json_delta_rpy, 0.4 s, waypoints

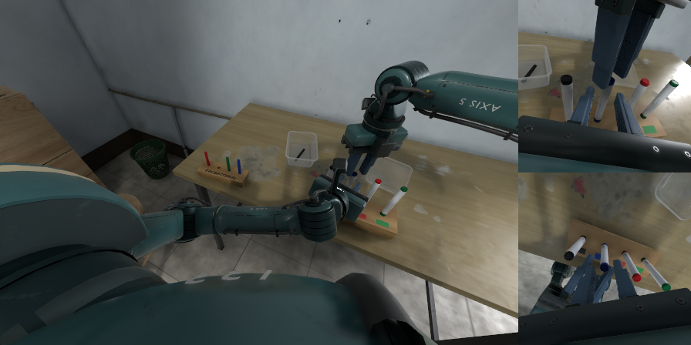R 513 -29 158, -1 0 -100, 56 -83 0, 28. L 497 -24 120, 91 -23 -34, -25 -97 -1, 32. Base. Camera 102 36 495, 62 31 -72, 45 -89 0

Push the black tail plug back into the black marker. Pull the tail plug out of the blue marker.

{"right": {"position": {"x": 0.0, "y": 0.0, "z": -4.0}, "rotation": {"roll": 0.0, "pitch": -0.4, "yaw": -0.3}}, "left": {"position": {"x": 16.1, "y": -5.3, "z": -6.0}, "rotation": {"roll": -0.1, "pitch": 0.3, "yaw": -0.6}}, "base": {"forward": 0.0, "left": -0.1, "turn_left": 0.0}}
